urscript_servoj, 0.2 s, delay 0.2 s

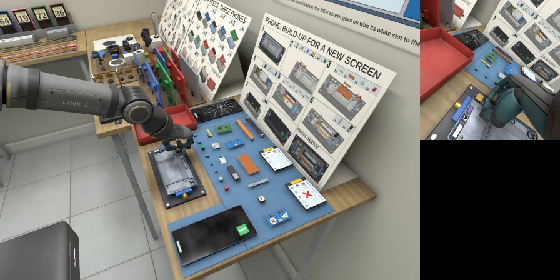R joints 95 -49 119 102 56 32 9, 464 296 23, -14 18 -97, 99 -7 -15, 1, tips 15 29 90, 15 48 91, 5 37 57. Torso joints 476. Base. Camera 366 -216 508, 26 70 -66, 92 -39 -5
servoj([1.6506, -0.8581, 2.0682, 1.7802, 0.9746, 0.5515, 0.1579])
rq_move(251)
set_thumb([0.015, 0.029, 0.090])
set_index([0.015, 0.048, 0.091])
set_middle([0.005, 0.037, 0.057])
set_torso([0.476])
set_base([0.000, 0.000, 0.0000])

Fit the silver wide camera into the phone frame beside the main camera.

servoj([1.6520, -0.8584, 2.0687, 1.7792, 0.9748, 0.5518, 0.1575])
rq_move(244)
set_thumb([0.015, 0.027, 0.090])
set_index([0.015, 0.050, 0.091])
set_middle([0.005, 0.037, 0.058])
set_base([0.000, 0.000, -0.0004])
